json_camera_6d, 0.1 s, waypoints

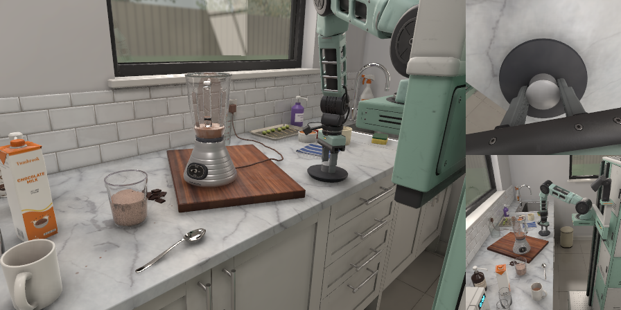R 334 42 1105, 0 95 31, -18 -31 93, 44. Camera 422, 0 -95 -31
{"arm": {"position": [0.334, 0.042, 1.105], "rotation": [-0.983, 0.056, -0.174, -0.183, -0.310, 0.933], "gripper": 0.044}}

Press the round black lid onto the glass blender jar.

{"arm": {"position": [0.315, -0.034, 1.080], "rotation": [-0.983, 0.044, -0.177, -0.182, -0.310, 0.933], "gripper": 0.035}}
